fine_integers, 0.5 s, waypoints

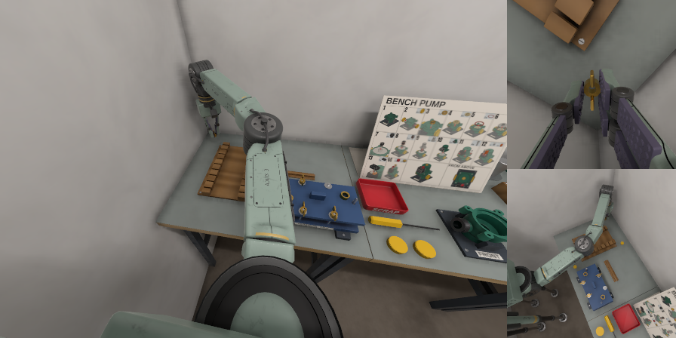R 841 296 64, 0 0 -100, -58 82 0, 16. Base. Camera 234 13 518, 66 11 -74, 16 -99 0
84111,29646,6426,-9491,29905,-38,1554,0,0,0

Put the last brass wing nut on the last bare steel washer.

77401,16253,9969,-1741,31286,10,828,-1,-5,0
